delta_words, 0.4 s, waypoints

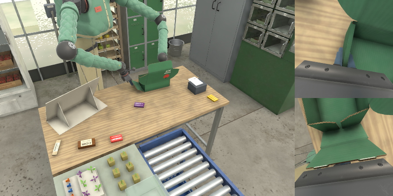R -135 1074 1516, 39 91 16, 38 0 -93, 0. L 172 1109 1622, 19 87 -45, -93 0 -38, 9. Base. Camera 1135, 0 63 78, 100 0 0

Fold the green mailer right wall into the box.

R right 45 up 35 away 19 tipleft 1 open 1 L left 2 down 12 near 1 tipnear 1 close 2 B500500500
